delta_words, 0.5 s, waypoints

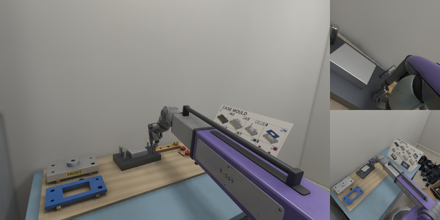R -42 390 861, -2 100 3, -50 -4 87, 0, tips 16 38 122, 16 66 123, 7 33 72, -7 29 64, -17 31 56. Base. Camera 473, 1 23 97, 100 -4 0

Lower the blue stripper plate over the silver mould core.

R up 17 open 10t500489500i499503500m500503514r499502512l500500512 B500500500
